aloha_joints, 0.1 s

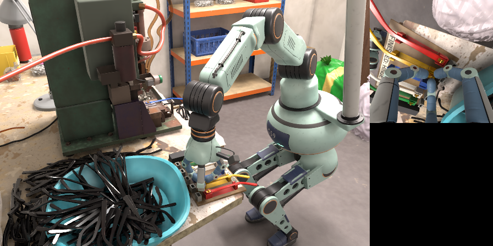R joints -32 40 61 -8 68 35, 547 321 25, 1 0 -100, 100 -2 1, 13, tips 0 -15 132, 13 7 132, -12 7 133. Torso joints 50. Base. Camera 848 926 593, -34 -80 -49, -92 40 -3
[-0.551, 0.693, 1.061, -0.142, 1.183, 0.615, 0.09, 0.000, -0.015, 0.132, 0.013, 0.007, 0.132, -0.012, 0.007, 0.133, 0.050, 0.000, 0.000, 0.000]

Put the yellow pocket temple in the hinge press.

[-0.551, 0.693, 1.061, -0.142, 1.183, 0.615, 0.11, 0.000, -0.016, 0.133, 0.014, 0.007, 0.132, -0.013, 0.007, 0.133, 0.050, 0.000, 0.000, 0.000]
